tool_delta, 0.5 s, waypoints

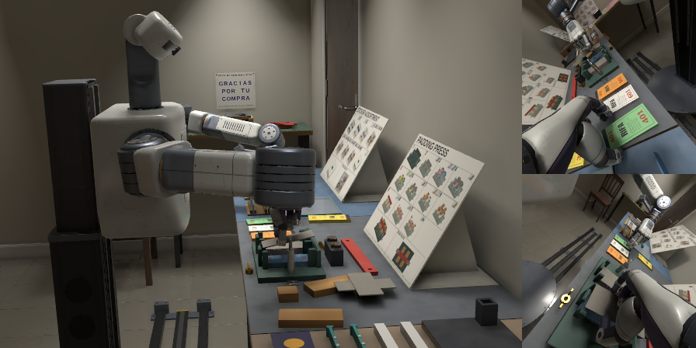R 28 463 1409, 0 100 0, -7 0 100, 28, tips 16 18 107, 16 77 108, 6 44 65, -10 41 58, -22 41 52. L 26 491 1792, 0 100 0, -17 0 99, 58, tips 15 -10 124, 24 -83 125, 6 -83 126, -10 -40 66, -21 -39 60. Base. Camera 1328, -1 21 98, 100 3 0

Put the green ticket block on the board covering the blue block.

R501499509500507500485t500503499i501495499m500500500r500500500l500500500 L500498519500500501499t500501500i500499500m500500500r500500500l499500499 B500500500
